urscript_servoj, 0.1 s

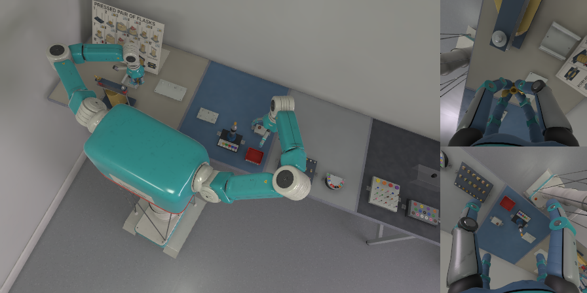R joints -16 134 31 112 -47 82 122, 338 -363 1281, 0 0 -100, 0 100 0, 126, tips 0 -73 123, 72 0 123, 0 72 123, -72 0 123. L joints 53 77 -53 122 -93 88 134, 370 330 1069, -2 0 -100, 21 98 -1, 10, tips 0 12 123, 12 0 122, 0 -12 123, -12 0 123. Torso joints 582. Base. Camera -293 -350 2419, 38 10 -92, 47 -88 10
servoj([-0.2781, 2.3448, 0.5329, 1.9517, -0.8163, 1.4276, 2.1334]) # right
rq_move(0) # right
set_thumb([0.000, -0.073, 0.123]) # right
set_index([0.072, 0.000, 0.123]) # right
set_middle([0.000, 0.072, 0.123]) # right
set_ring([-0.072, 0.000, 0.123]) # right
servoj([0.9229, 1.3454, -0.9286, 2.1369, -1.6189, 1.5394, 2.3343]) # left
rq_move(234) # left
set_thumb([0.000, 0.012, 0.123]) # left
set_index([0.012, 0.000, 0.122]) # left
set_middle([0.000, -0.012, 0.123]) # left
set_ring([-0.012, 0.000, 0.123]) # left
set_torso([0.582])
set_base([0.000, 0.000, 0.0000])

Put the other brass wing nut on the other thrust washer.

servoj([-0.2786, 2.3431, 0.5317, 1.9537, -0.8187, 1.4253, 2.1338]) # right
servoj([0.8872, 1.5427, -0.8886, 2.2512, -1.5210, 1.4859, 2.5978]) # left
rq_move(255) # left
set_thumb([0.000, 0.000, 0.117]) # left
set_index([-0.003, 0.000, 0.114]) # left
set_middle([0.000, 0.007, 0.113]) # left
set_ring([0.004, 0.000, 0.113]) # left
set_torso([0.583])
set_base([0.000, 0.000, 0.0002])
